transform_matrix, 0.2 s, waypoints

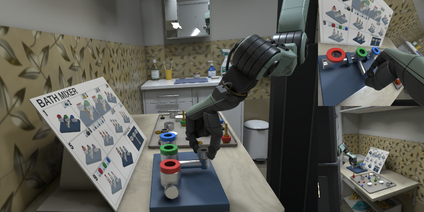R 625 -120 85, 1 0 -100, -25 -97 0, 15, tips 20 33 149, 20 80 150, 8 54 76, -14 52 67. Base. Camera 1104 140 337, -75 -62 -23, -63 78 -7
matrix: 0.969 -0.248 0.007 0.625 -0.248 -0.969 -0.002 -0.120 0.007 0.001 -1.000 0.085; gripper: 0.015; thumb: 0.020 0.033 0.149; index: 0.020 0.080 0.150; middle: 0.008 0.054 0.076; ring: -0.014 0.052 0.067
base: 0.000 0.000 0.000

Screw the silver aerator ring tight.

matrix: 0.915 -0.404 -0.004 0.624 -0.404 -0.915 0.003 -0.120 -0.005 -0.002 -1.000 0.085; gripper: 0.001; thumb: 0.020 0.034 0.149; index: 0.020 0.079 0.150; middle: 0.008 0.054 0.075; ring: -0.014 0.052 0.068
